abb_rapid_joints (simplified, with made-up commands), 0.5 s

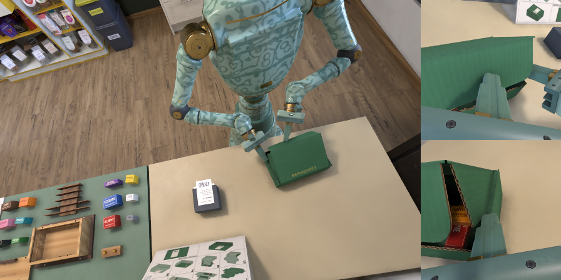R joints 16 39 -66 110 -16 -59 93, 420 -131 91, 85 20 -49, 24 -97 1, 0. L joints 31 30 -81 115 -3 -61 81, 387 -16 150, 72 -51 -47, -57 -82 0, 0. Torso joints 486. Base. Camera 691 -310 1061, -43 -3 -90, 33 93 -19
T_ROB_R: MoveAbsJ [16.1,38.8,-65.9,109.7,-15.6,-59.1,93.3], v10, fine, tool0;
T_ROB_R: g_MoveTo 0.0;
T_ROB_L: MoveAbsJ [31.1,29.7,-80.8,115.4,-2.8,-61.3,81.3], v10, fine, tool0;
T_ROB_L: g_MoveTo 0.0;
Set_torso [485.8];
Set_base [0.0,0.0,0.0];

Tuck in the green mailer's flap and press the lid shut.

T_ROB_R: MoveAbsJ [16.0,38.4,-66.1,108.1,-16.2,-57.9,93.8], v20, fine, tool0;
T_ROB_L: MoveAbsJ [30.6,28.5,-80.9,109.4,-6.3,-56.1,81.9], v60, fine, tool0;
